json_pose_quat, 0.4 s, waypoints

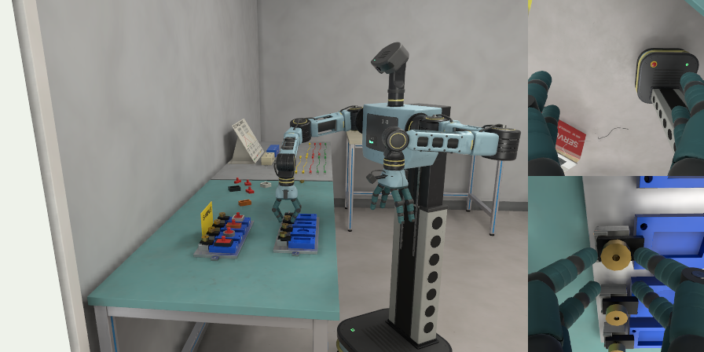R 523 -26 62, 0 0 -100, -86 50 0, 32, tips 19 -24 131, 19 24 131, -19 24 131, -19 -24 131. L 373 400 199, 0 0 -100, 0 -100 0, 112, tips 19 66 131, 19 -66 131, -19 -66 131, -19 66 131. Base. Camera 1151 1347 621, -35 -90 -25, -93 37 -3
{"right": {"position": [0.523, -0.026, 0.062], "rotation": [0.002, -0.499, 0.867, 0.001], "gripper": 0.032, "thumb": [0.019, -0.024, 0.131], "index": [0.019, 0.024, 0.131], "middle": [-0.019, 0.024, 0.131], "ring": [-0.019, -0.024, 0.131]}, "left": {"position": [0.373, 0.400, 0.199], "rotation": [0.000, 1.000, 0.001, -0.001], "gripper": 0.112, "thumb": [0.019, 0.066, 0.131], "index": [0.019, -0.066, 0.131], "middle": [-0.019, -0.066, 0.131], "ring": [-0.019, 0.066, 0.131]}, "base": [0.000, 0.000, 0.000]}

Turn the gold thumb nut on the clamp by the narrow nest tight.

{"right": {"position": [0.504, -0.027, 0.062], "rotation": [0.002, -0.888, 0.459, 0.000], "middle": [-0.019, 0.023, 0.131], "ring": [-0.019, -0.023, 0.131]}}
